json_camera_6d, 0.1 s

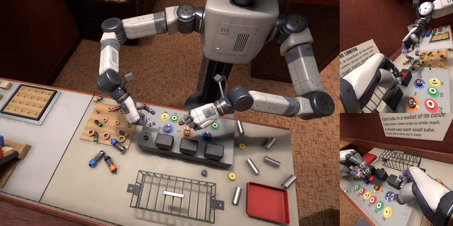R -73 21 735, 71 23 66, 3 93 -36, 19, tips 15 23 125, 15 71 125, 6 43 74, -10 40 66, -22 39 59. L 64 34 713, -49 38 78, 77 -23 59, 7, tips 15 -32 124, 16 -63 125, 7 -45 63, -10 -43 56, -22 -42 51. Base. Camera 854, -4 -47 -88
{"right": {"position": [-0.073, 0.021, 0.735], "rotation": [0.700, -0.280, -0.656, 0.033, 0.931, -0.362], "gripper": 0.019, "thumb": [0.015, 0.023, 0.125], "index": [0.015, 0.071, 0.125], "middle": [0.006, 0.043, 0.074], "ring": [-0.010, 0.040, 0.066], "little": [-0.022, 0.039, 0.059]}, "left": {"position": [0.064, 0.034, 0.713], "rotation": [-0.406, -0.896, 0.179, 0.770, -0.230, 0.595], "gripper": 0.007, "thumb": [0.015, -0.032, 0.124], "index": [0.016, -0.063, 0.125], "middle": [0.007, -0.045, 0.063], "ring": [-0.010, -0.043, 0.056], "little": [-0.022, -0.042, 0.051]}, "base": [0.000, 0.000, 0.000]}

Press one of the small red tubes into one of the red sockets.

{"right": {"position": [-0.129, 0.009, 0.774], "rotation": [0.738, -0.342, -0.582, 0.112, 0.912, -0.394], "gripper": 0.019, "thumb": [0.015, 0.023, 0.125], "index": [0.015, 0.070, 0.125], "middle": [0.006, 0.043, 0.075], "ring": [-0.010, 0.040, 0.065], "little": [-0.022, 0.039, 0.059]}, "left": {"position": [0.066, 0.027, 0.735], "rotation": [-0.267, -0.908, 0.323, 0.886, -0.100, 0.452], "gripper": 0.000, "thumb": [0.016, -0.043, 0.121], "index": [0.017, -0.052, 0.122], "middle": [0.007, -0.045, 0.063], "ring": [-0.010, -0.043, 0.055], "little": [-0.022, -0.042, 0.050]}, "base": [0.000, 0.000, 0.000]}
